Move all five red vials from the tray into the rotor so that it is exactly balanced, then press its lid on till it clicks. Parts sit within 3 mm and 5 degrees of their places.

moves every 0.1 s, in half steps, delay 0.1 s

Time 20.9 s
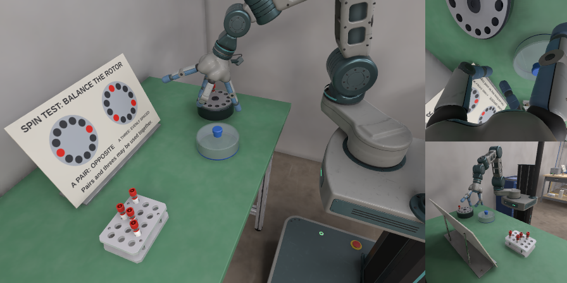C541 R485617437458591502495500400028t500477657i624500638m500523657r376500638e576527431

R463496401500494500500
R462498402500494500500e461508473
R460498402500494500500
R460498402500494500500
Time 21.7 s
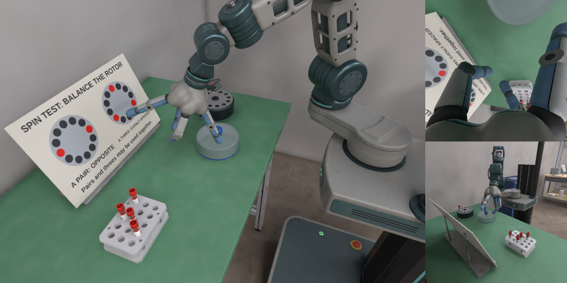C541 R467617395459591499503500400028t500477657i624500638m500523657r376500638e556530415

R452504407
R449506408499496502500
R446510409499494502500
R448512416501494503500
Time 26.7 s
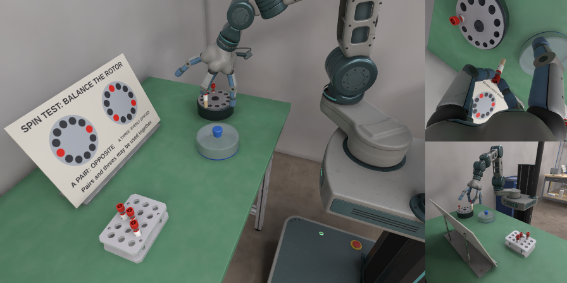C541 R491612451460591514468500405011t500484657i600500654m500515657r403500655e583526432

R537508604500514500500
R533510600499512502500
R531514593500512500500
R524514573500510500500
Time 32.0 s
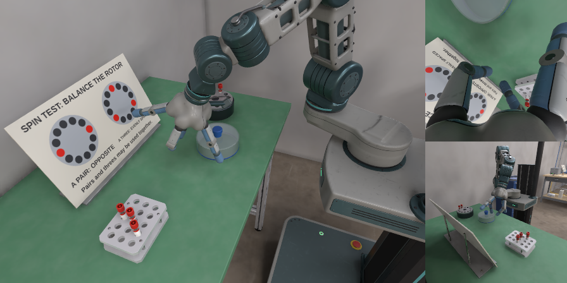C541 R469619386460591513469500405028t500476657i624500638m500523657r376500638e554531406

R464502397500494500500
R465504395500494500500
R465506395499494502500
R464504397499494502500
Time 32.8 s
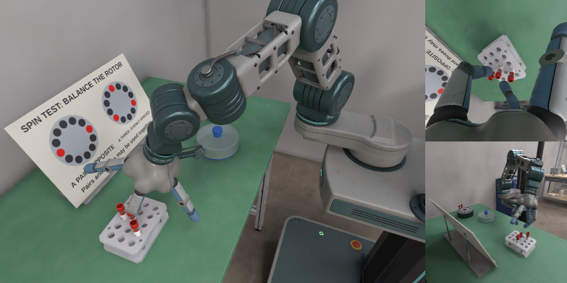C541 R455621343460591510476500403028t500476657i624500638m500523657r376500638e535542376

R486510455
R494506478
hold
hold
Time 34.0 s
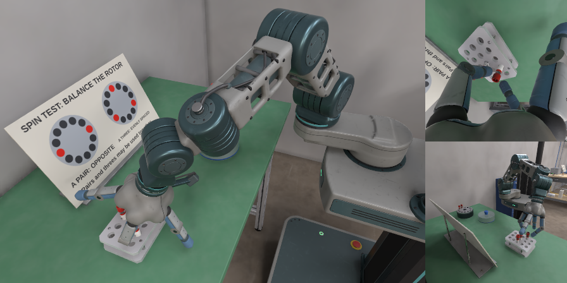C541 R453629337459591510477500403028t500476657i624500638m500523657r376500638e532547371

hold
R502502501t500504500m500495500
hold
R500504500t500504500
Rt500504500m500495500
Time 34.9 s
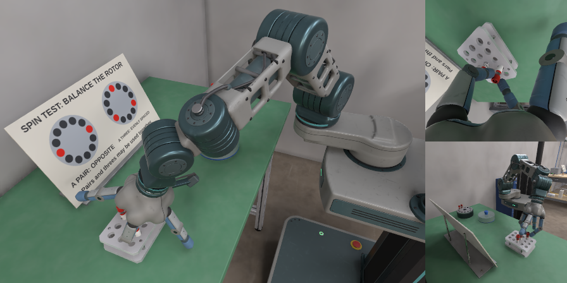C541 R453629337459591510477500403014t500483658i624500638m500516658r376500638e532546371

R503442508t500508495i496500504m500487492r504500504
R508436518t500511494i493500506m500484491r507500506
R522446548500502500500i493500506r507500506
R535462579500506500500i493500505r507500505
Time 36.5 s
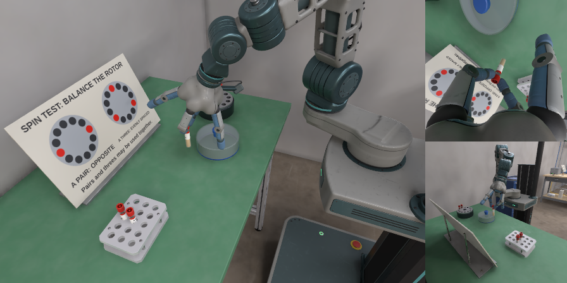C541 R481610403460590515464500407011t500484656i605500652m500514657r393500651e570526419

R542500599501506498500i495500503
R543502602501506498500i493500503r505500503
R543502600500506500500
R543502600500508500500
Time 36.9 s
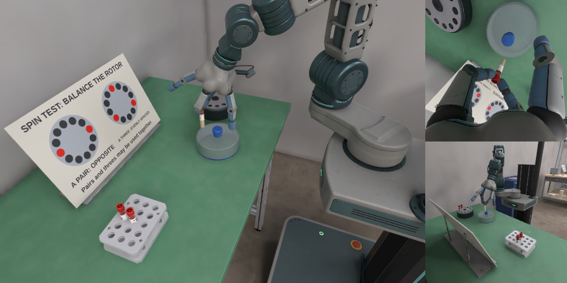C541 R490611424461590517460500408011t500484656i599500655m500514657r398500654e582526427

R543504600501508498500
R542506599501506498500
R542508599500506500500
R542508599500506500500e533500520
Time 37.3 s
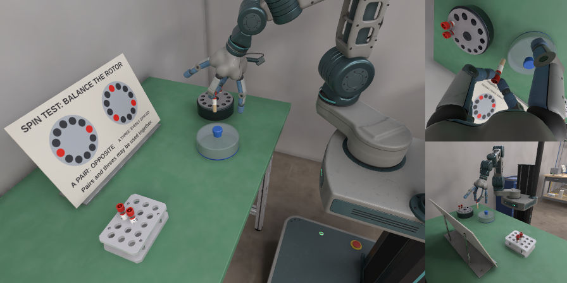C541 R498612443462591519456500410011t500484656i597500655m500514657r399500655e589526430

R541512595500506500500
R539516585500506500500
R527520561
R515520538500504500500
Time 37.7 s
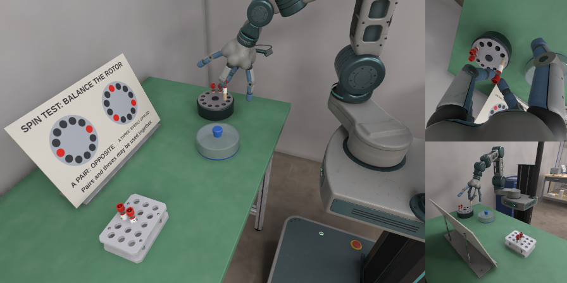C541 R508615465463591520452500413011t500484656i597500655m500514657r399500655e595526434

R508512518
hold
hold
hold
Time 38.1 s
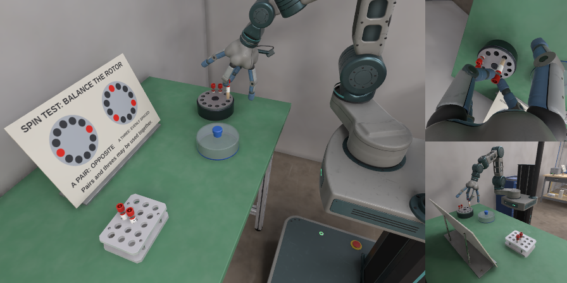C541 R509617468463591521450500413011t500484656i597500655m500514657r399500655e594526435

R500506500
R500512500
R500512500
R500510500
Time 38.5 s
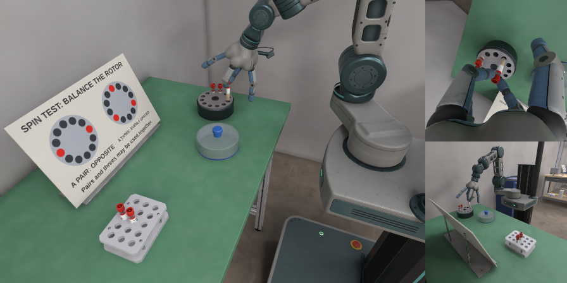C541 R509619468463591521450500413011t500484656i597500655m500514657r399500655e593526435

R500510500
R500510500
R500508500
hold
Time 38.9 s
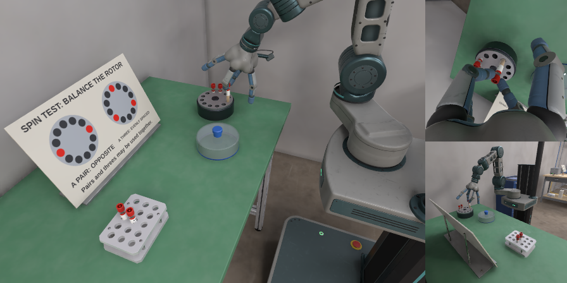C541 R509621468463591521450500413011t500484656i597500655m500514657r399500655e592526435

hold
hold
R500514500
R500528500
R500536500
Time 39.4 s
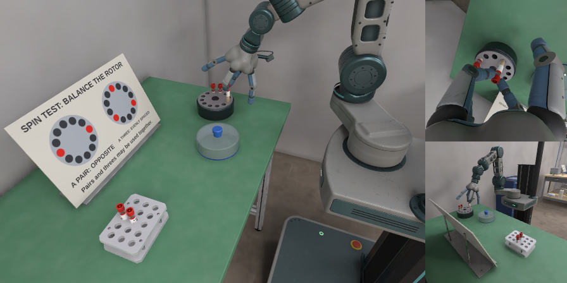C541 R509623468464591521450500413011t500484656i597500655m500514657r399500655e591526436

R500536500
R500528500
R501520498
R500510500
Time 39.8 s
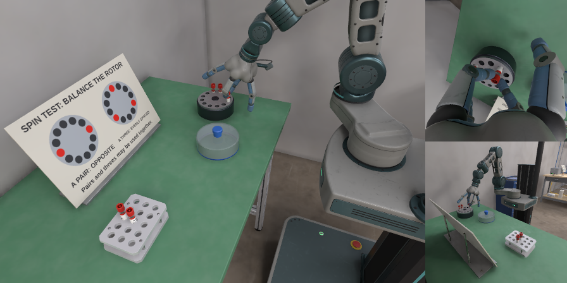C541 R509630468464591521450500413011t500484656i597500655m500514657r399500655e587527437

hold
R500500500
hold
Rt500507497m500489495
R500502500t500502499m500496498
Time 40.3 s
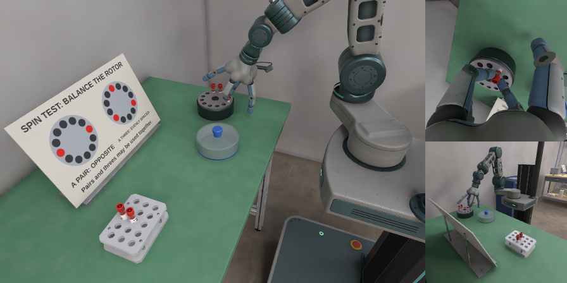C541 R509631468463591521450500413011t500484656i597500655m500515657r399500655e587527437

Rt500499500m500501500
R500500500t500497500m500503500
R500496500t500495500m500505500
R498480499t500494500i512500494m500507500r489500493
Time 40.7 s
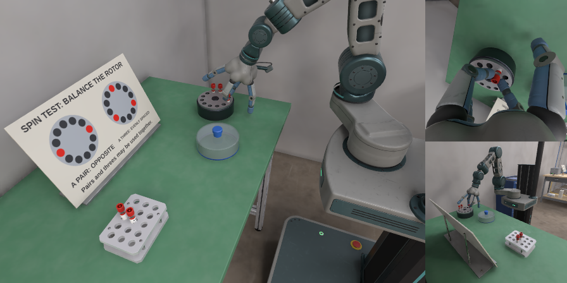C541 R509631468463591521450500413016t500482657i597500655m500517657r399500655e587527437

R495464491500498500500i515500492r483500489
R484460465500494500500i518500489r483500488
R470464436500492500500t500500501i514500490r489500491
R459474416500492500500i511500491r493500494
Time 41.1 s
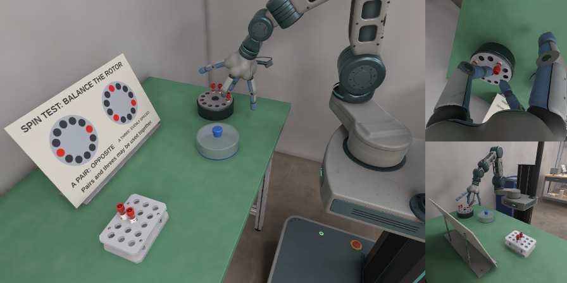C541 R507624463463591520453500412028t500476657i614500646m500523657r383500644e590526434

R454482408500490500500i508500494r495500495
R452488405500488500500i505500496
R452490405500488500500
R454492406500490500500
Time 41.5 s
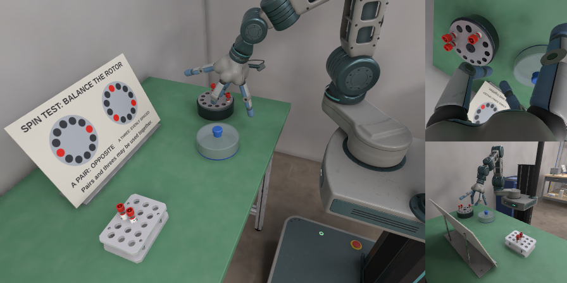C541 R497620443461591517460500408027t500477658i624500639m500523657r377500639e584526430

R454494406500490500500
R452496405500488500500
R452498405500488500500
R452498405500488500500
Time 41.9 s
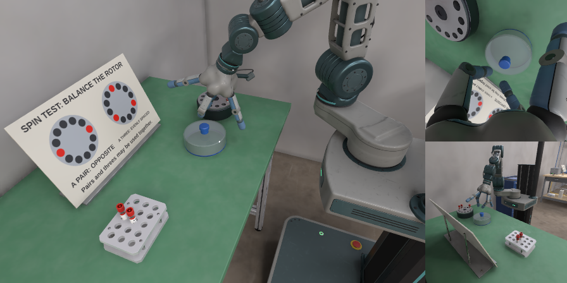C541 R487619423460591514467500406027t500477658i624500638m500523657r376500639e574526425

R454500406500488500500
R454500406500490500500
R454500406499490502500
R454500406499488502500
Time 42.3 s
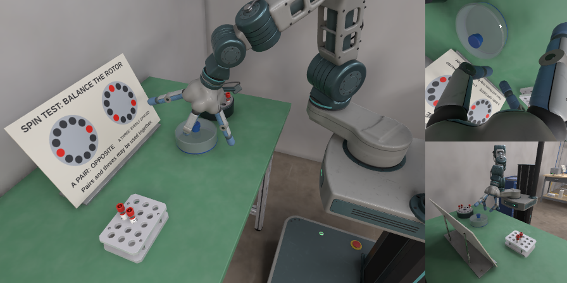C541 R477619402459591511474500403027t500477658i624500638m500523657r376500639e562528416

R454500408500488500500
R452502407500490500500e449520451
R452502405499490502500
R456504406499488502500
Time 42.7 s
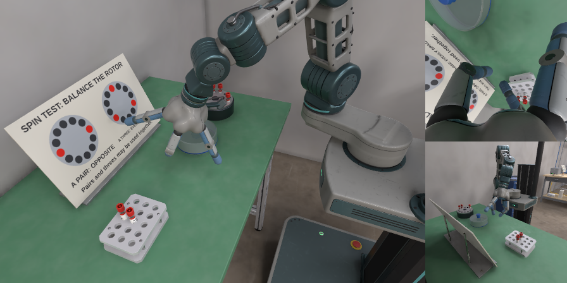C541 R467619382459591508482500402027t500477658i624500638m500523657r376500639e551532405

R454504406499488502500
R452506405499488502500
R454506406499490502500
R456506411499490502500
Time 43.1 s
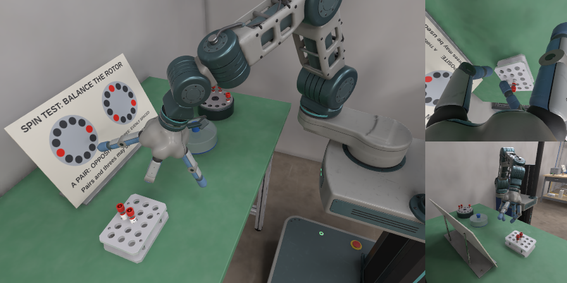C541 R457620362458591504491500400027t500477658i624500638m500523657r376500639e540537391

R460508419500490500500
R470510440499492502500
R482512460499496502500
R492506482499498502500
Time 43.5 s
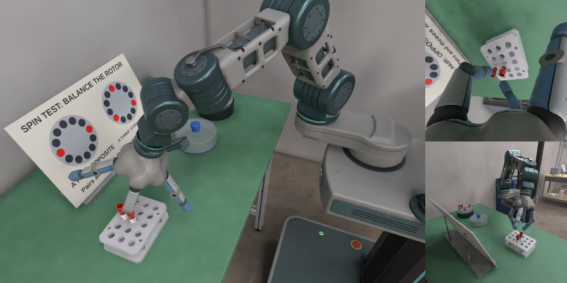C541 R449622346458591501497500400027t500477658i624500638m500523657r376500639e533542382

hold
R499500502
hold
R500502500
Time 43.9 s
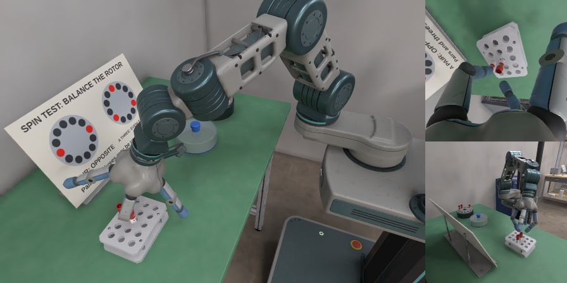C541 R449623345458591501497500400027t500477658i624500638m500523657r376500639e533542381

R500514500
R502526501
R502530501
R500526500
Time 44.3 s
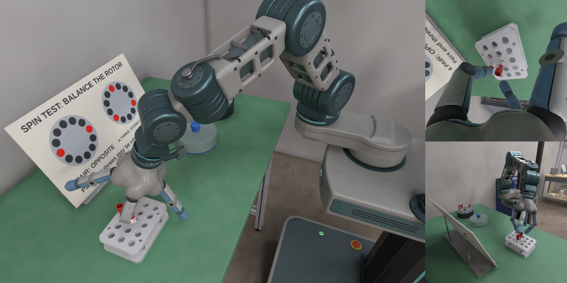C541 R449626345458591501497500400027t500477658i624500638m500523657r376500639e532543381

R500516500
hold
hold
hold
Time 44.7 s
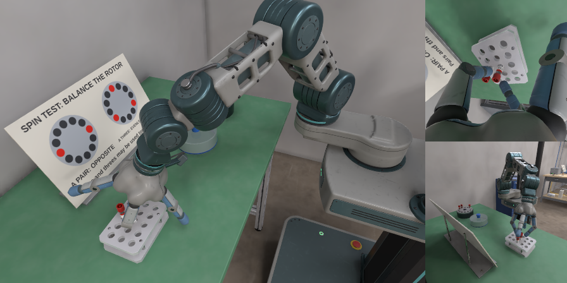C541 R449629345458591501497500400027t500477658i624500638m500523657r376500639e532544380

R500502500t500505500m500496500
R500504500
Rt500506500m500496501
R500502500t500506500m500496501
Rt500506500m500495500
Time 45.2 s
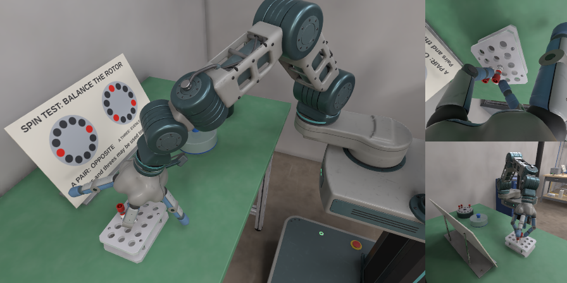C541 R449630345458591501497500400018t500483658i624500638m500520658r376500639e532544380

R500494500t500506500m500494500
R500476500t500503498m500495497
R502458501t500507495i497500502m500488493r502500502
R504440510t500510493i494500505m500482489r506500505
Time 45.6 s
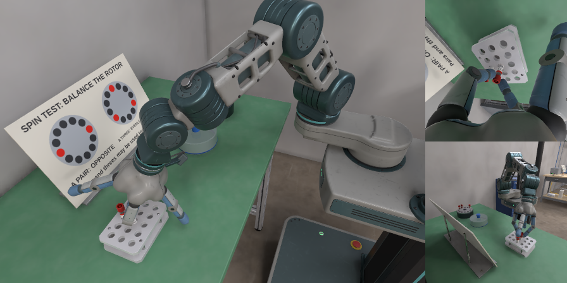C541 R449627345458591501497500400013t500486658i624500638m500518658r376500639e533542381

R507432525500504500500t500511494i493500506m500482490r507500506
R517444559500510500500i493500505m500483491r507500505
R528464589500514500500i493500505r507500505
R533478604500516500500i493500505r507500505e542476567
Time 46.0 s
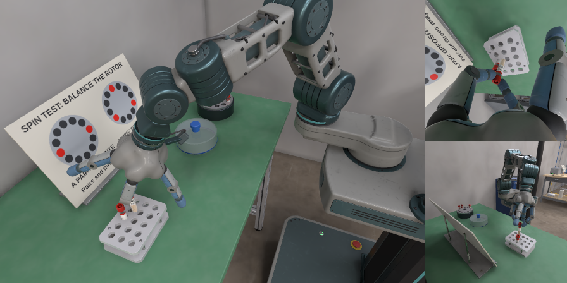C541 R451615353457590503493500400011t500486657i616500645m500517657r384500645e539536389

R534486607501516498500i493500505r507500505e540482566
R534492607501516498500i493500505r507500505
R536494608501516498500i493500504r507500504
R536496608501518498500i493500504r507500504
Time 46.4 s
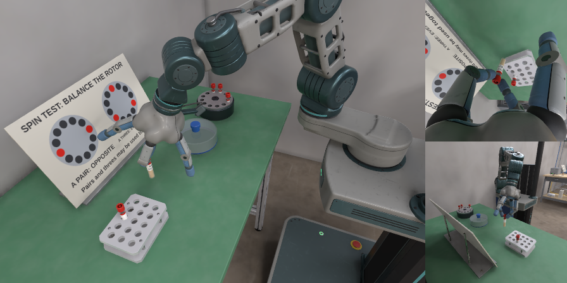C541 R459612377458590508481500402011t500486657i607500651m500517657r392500651e549532403

R534498607501518498500i494500503
R534500607500516500500i494500503r505500503
R534500607500516500500
R536500608501518498500
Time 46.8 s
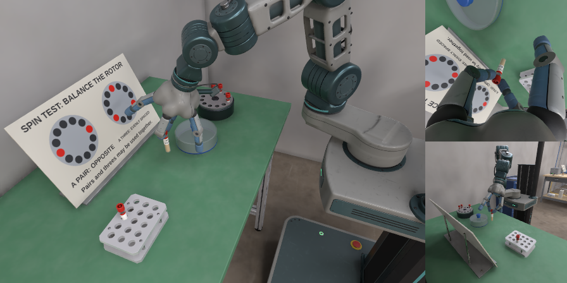C541 R466611400459590513469499405011t500486657i600500655m500517657r399500655e558529414

R534502607501518498500
R534504607501516498500
R534504607501516498500
R534506607500516500500
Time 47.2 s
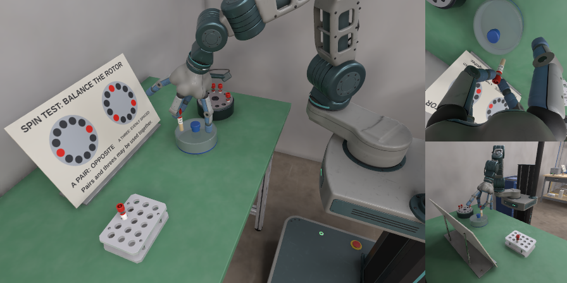C541 R473612420461591517459500409011t500486657i599500655m500517657r401500655e564528420

R534506607502518501500
R536506608502518501500
R535508605500516500500
R532512602500516500500
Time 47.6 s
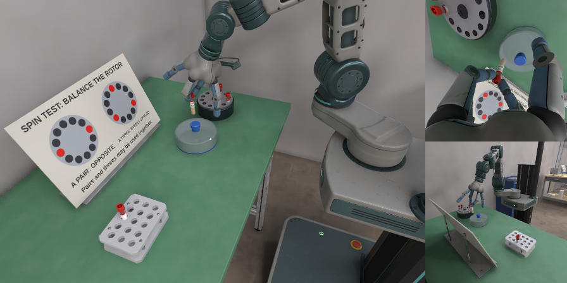C541 R481613446464590523447500415011t500486657i599500655m500517657r401500655e571527429

R530514595500514500500
R522514572500512500500
R515514547500508500500
R508508523
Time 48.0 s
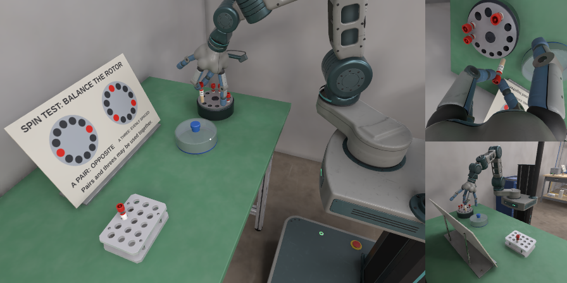C541 R487616464466591526439500421011t500486657i599500655m500517657r401500655e573528433

hold
hold
R498500499
R498502499
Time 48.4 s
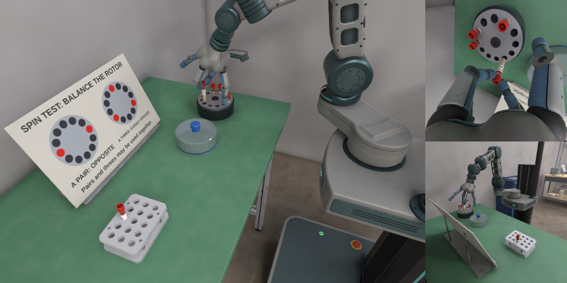C541 R488617466467591526438500421011t500486657i599500655m500517657r401500655e573528433

R498506499e500504506
R498510499
R500512500
R500512500
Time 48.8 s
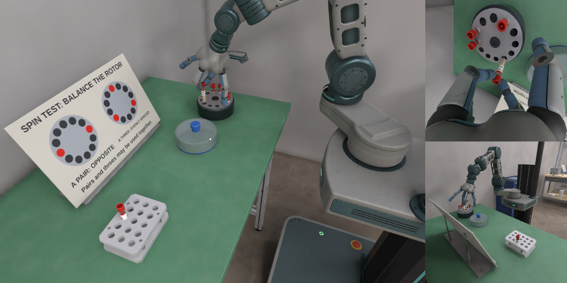C541 R487618466467591526438500421011t500486657i599500655m500517657r401500655e572529434

R500512500
R500510500
R500506500
hold
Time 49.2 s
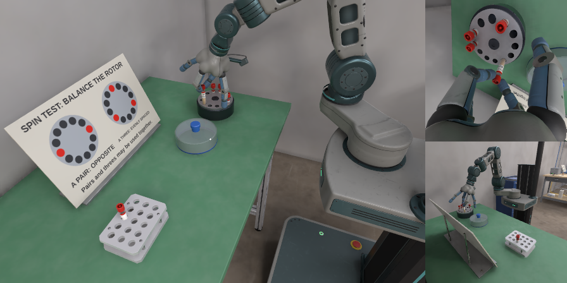C541 R487621466467591526438500421011t500486657i599500655m500517657r401500655e571529434

hold
R500514500
R500530500
R500536500
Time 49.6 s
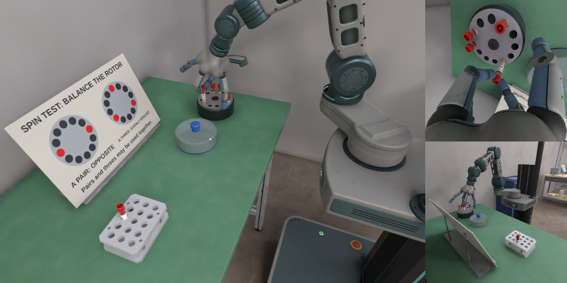C541 R487623465467591526438500421011t500486657i599500655m500517657r401500655e570529434

R501536498
R501528498
R500520500
R500510500
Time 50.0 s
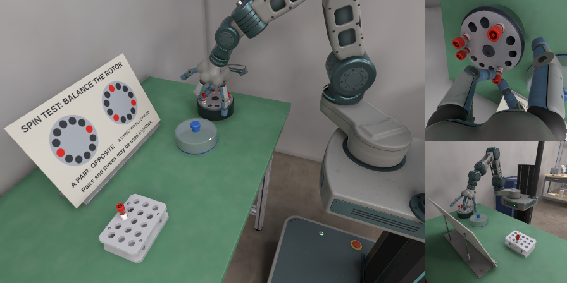C541 R487629465467591526438500421011t500486657i599500655m500517657r401500655e567530435

hold
hold
R500502500t500508496i499500500m500488494
Rt500503499m500496498
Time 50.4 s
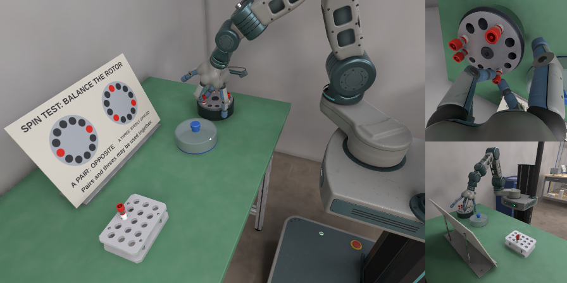C541 R487631465467591526438500421011t500486657i599500655m500517657r401500655e567531435

Rt500499500i501500500m500501500
R500496500t500497500i501500500m500503500
R499480497t500495500m500505500
R497462492t500491500i512500493m500507500r488500493
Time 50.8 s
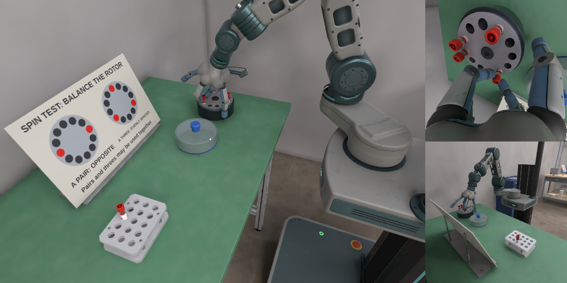C541 R487630465467591526438500421017t500484657i599500655m500519658r401500655e567530435

R489450469500496500500t500493500i515500491m500504500r486500491
R477448441500490500500i517500489m500501500r486500491
R466458419500488500500i513500490r488500491
R462472407500486500500i511500492r489500491
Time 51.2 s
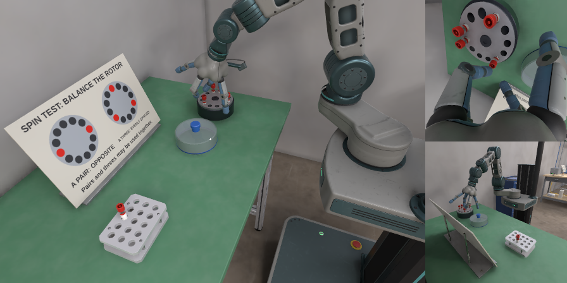C541 R485621459465590525441500419029t500476657i612500647m500524658r388500648e570529432

R462482402500484500500i507500494r492500493
R463486401500484500500t500501500
R461490400500486500500r497500498
R461494400500486500500i501500499
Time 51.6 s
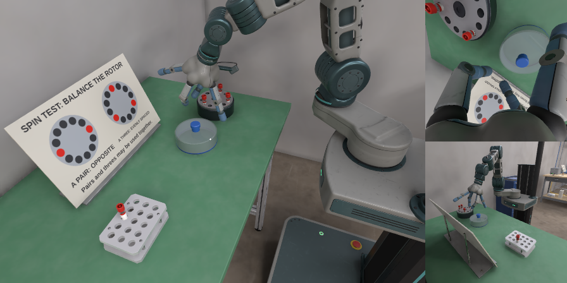C541 R477616438463590521450500413028t500476657i623500639m500523657r378500639e566528426

R461498400500484500500
R463498401500484500500
R461500400500484500500
R461502400500484500500
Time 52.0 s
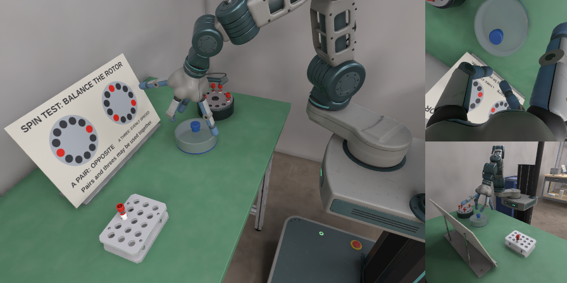C541 R468615414461591516461500408027t500477657i624500638m500523657r376500638e557529416

R463504401500486500500
R462504402499486502500e459518457
R460504402499484502500
R463506401500484500500
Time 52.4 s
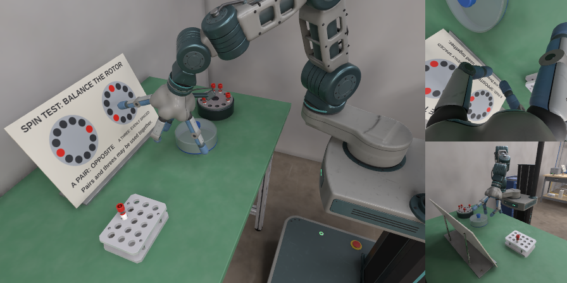C541 R459616393459590512471500404027t500477657i624500638m500523657r376500638e547533406

R461508400500484500500
R461510400499484502500
R462510402499486502500
R464512403499486502500
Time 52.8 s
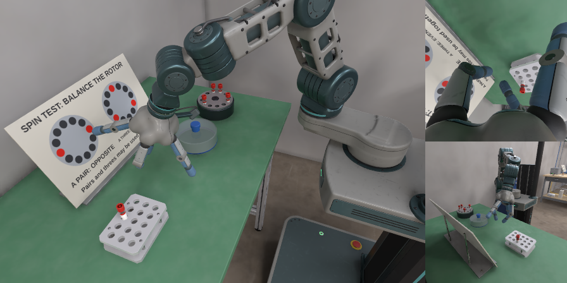C541 R451618371458591507483500401027t500477657i624500638m500523657r376500638e538537394

R463514405499486502500
R468516415499486502500
R476516436499490502500
R484514459499494502500
